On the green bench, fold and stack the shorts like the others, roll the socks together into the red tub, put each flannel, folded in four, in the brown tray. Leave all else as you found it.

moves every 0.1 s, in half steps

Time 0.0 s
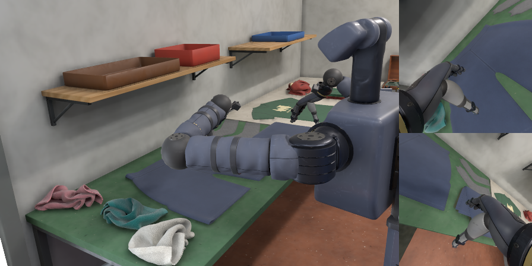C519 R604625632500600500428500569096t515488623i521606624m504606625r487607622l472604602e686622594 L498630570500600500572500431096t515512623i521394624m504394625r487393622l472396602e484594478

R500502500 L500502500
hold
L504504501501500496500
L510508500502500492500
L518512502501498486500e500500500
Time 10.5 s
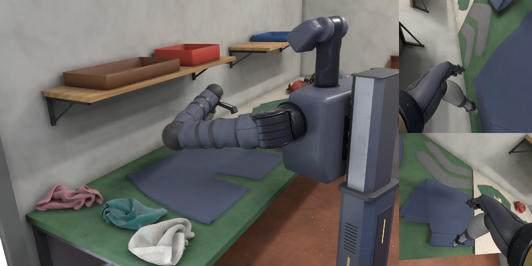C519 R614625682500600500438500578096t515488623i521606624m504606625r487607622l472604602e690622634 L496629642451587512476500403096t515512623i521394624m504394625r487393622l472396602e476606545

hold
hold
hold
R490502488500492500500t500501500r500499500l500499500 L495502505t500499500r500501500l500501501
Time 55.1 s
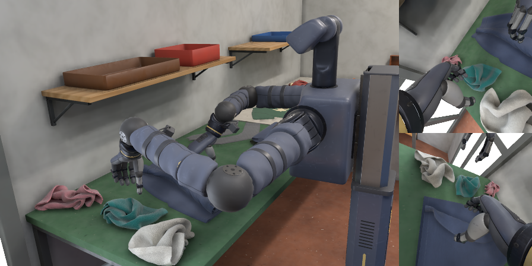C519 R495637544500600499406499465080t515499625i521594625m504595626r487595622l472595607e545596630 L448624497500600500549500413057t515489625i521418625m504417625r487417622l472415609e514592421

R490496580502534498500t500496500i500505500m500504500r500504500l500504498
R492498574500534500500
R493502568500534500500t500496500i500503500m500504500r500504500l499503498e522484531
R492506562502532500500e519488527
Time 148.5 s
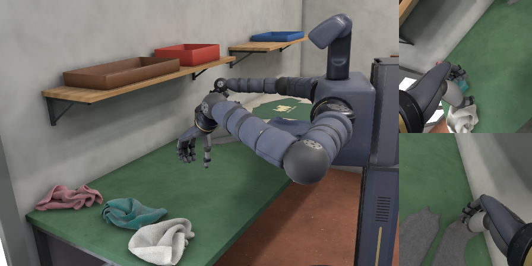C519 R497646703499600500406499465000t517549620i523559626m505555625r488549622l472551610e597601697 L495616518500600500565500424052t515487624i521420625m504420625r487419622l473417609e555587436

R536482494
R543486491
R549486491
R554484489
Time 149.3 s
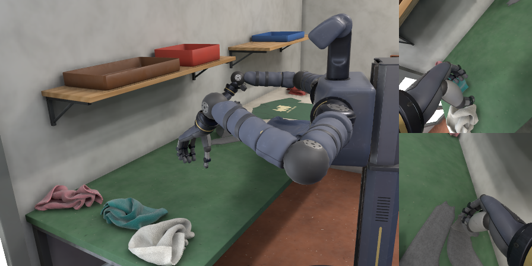C519 R517639700498600500406498465000t517549620i523559626m505555625r488549622l472551610e619596701 L495616518500600500565500424052t515487624i521420625m504420625r487419622l473417609e555587436

R560478489
R559474491
R563468492
R568466491
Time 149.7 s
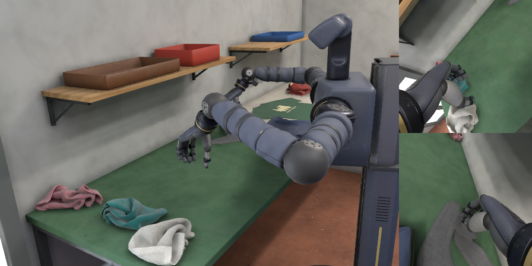C519 R532632697498600500406499465000t517549620i523559626m505555625r488549622l472551610e633592700 L495616518500600500565500424052t515487624i521420625m504420625r487419622l473417609e555587436

R565466492
R559470495
R542480495
R524492495
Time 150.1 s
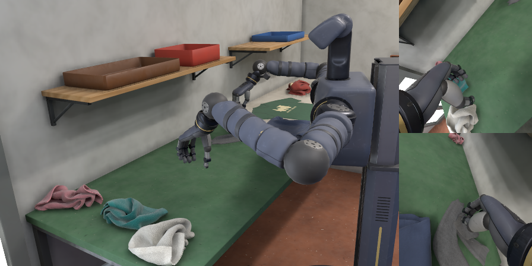C519 R544626696498600500406498465000t517549620i523559626m505555625r488549622l472551610e645587698 L495616518500600500565500424052t515487624i521420625m504420625r487419622l473417609e555587436

R501512494
R483530492
R470548489
R464558488
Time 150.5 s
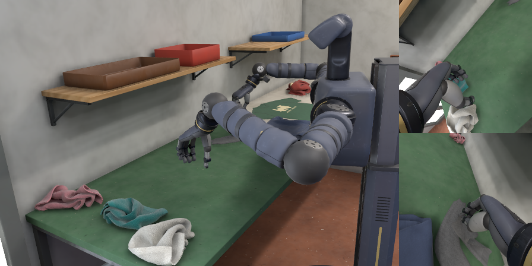C519 R543629695499600500406499465000t517549620i523559626m505555625r488549622l472551610e643588698 L495616518500600500565500424052t515487624i521420625m504420625r487419622l473417609e555587436

R464558486
R464550486
R466540486
R467536484
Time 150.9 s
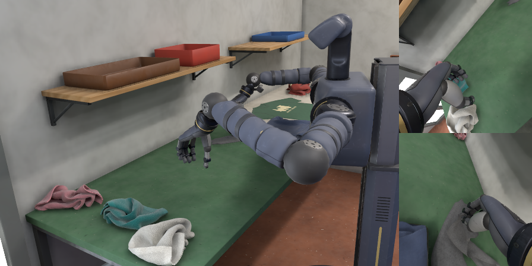C519 R535641692499600500406499465000t517549620i523559626m505555625r488549622l472551610e636591700 L495616518500600500565500424052t515487624i521420625m504420625r487419622l473417609e555587436

R468534487
R468534487
R468532487
R468528487e468506505
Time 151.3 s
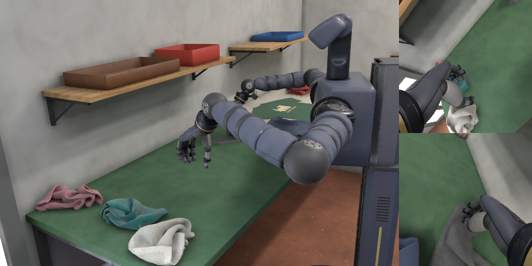C519 R528648689499600500406499465000t517549620i523559626m505555625r488549622l472551610e629595701 L495616518500600500565500424052t515487624i521420625m504420625r487419622l473417609e555587436

R468526487
R466524486
R468526487
R468522487
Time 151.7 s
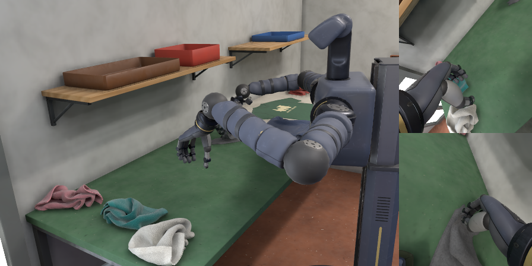C519 R521653687499600500406499465000t517549620i523559626m505555625r488549622l472551610e622597701 L495616518500600500565500424052t515487624i521420625m504420625r487419622l473417609e555587436

R468522487
R470520487
R481512492
hold
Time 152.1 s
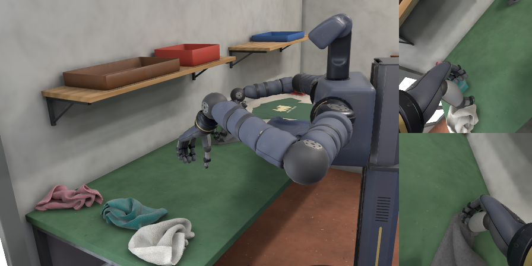C519 R516657684499600500406499465000t517549620i523559626m505555625r488549622l472551610e616599701 L495616518500600500565500424052t515487624i521420625m504420625r487419622l473417609e555587436

R500502498
hold
hold
hold
R496502499t504528483i496474488m500489495r500501500l500501500
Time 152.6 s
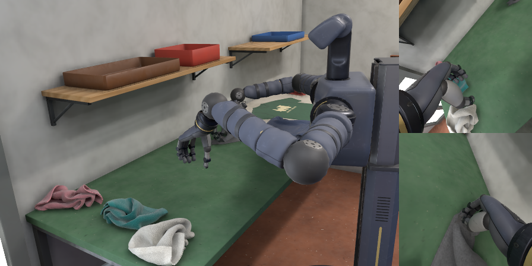C519 R516657684499600500406499465000t517549620i523559626m505555625r488549622l472551610e616599701 L495616518500600500565500424052t515487624i521420625m504420625r487419622l473417609e555587436

R495502497t501513494i497484494m500495498r500505500l500505500
R493500496t499492502i498497498m500503500r500511500l500508500
R493500496t498486504i498500499m500504500r500509500
R493500496t498479504i499505499m500510500r500511500l499510500
